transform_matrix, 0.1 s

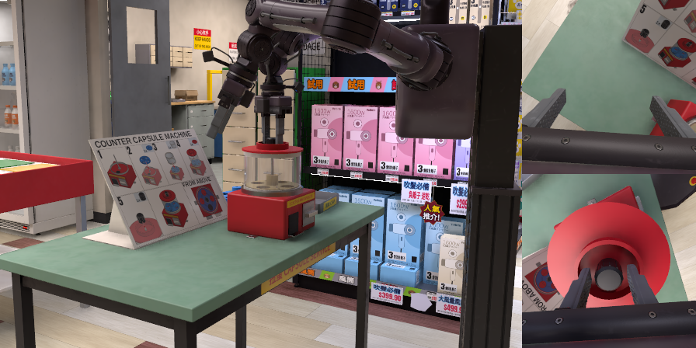R 469 24 254, -1 0 -100, -80 59 0, 46. L 525 320 303, 41 9 -91, 20 -98 0, 110. Base. Camera 66 1577 420, 27 -95 -16, -96 -27 1
right matrix: -0.594 -0.805 -0.007 0.469 -0.805 0.594 -0.003 0.024 0.006 0.004 -1.000 0.254; gripper: 0.046
left matrix: 0.887 0.203 0.415 0.525 0.184 -0.979 0.086 0.320 0.423 0.000 -0.906 0.303; gripper: 0.110
base: 0.000 0.000 0.000

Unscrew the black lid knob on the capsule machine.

right matrix: -0.593 -0.805 -0.008 0.469 -0.805 0.593 -0.004 0.024 0.008 0.004 -1.000 0.254; gripper: 0.020
left matrix: 0.887 0.203 0.415 0.525 0.184 -0.979 0.086 0.321 0.423 0.000 -0.906 0.303
